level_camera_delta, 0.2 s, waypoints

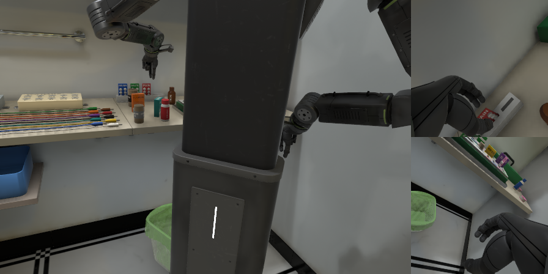R 285 340 825, 0 100 0, -9 0 100, 38, tips 13 14 104, 20 65 105, 6 65 105, -8 34 55, -18 33 50. L -234 185 1265, -1 100 0, 31 0 -95, 28, tips 13 -19 105, 20 -59 105, 5 -60 106, -8 -34 55, -18 -33 50. Base. Camera 1107, 2 35 94, 100 -7 0

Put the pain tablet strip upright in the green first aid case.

R500500500500500500501t500500500i500500500m500500500r500500500l500500500 L469501514500485499500t500500500i500500500m500500500r500500500l500500500 B500500500
